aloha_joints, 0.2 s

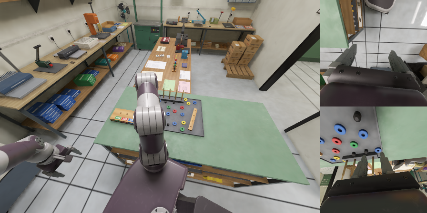R joints 58 18 53 75 -61 18 77, 270 -631 128, 0 -49 -87, 98 17 -10, 37. L joints -26 31 3 101 0 45 32, 434 8 212, 0 0 -100, -11 99 0, 94. Torso joints 751. Base. Head -65 50. Camera -25 -72 802, 27 -58 -77, -90 -43 0
[-0.450, 0.540, 0.049, 1.767, -0.001, 0.789, 0.556, 1.00, 1.005, 0.308, 0.921, 1.307, -1.058, 0.314, 1.347, 0.40, 0.751, 0.000, 0.000, 0.000, -1.131, 0.873]

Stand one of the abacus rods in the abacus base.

[-0.441, 0.536, 0.051, 1.771, 0.006, 0.782, 0.550, 1.00, 1.049, 0.411, 0.956, 1.109, -1.095, 0.318, 1.461, 0.37, 0.751, 0.000, 0.000, 0.001, -1.130, 0.873]
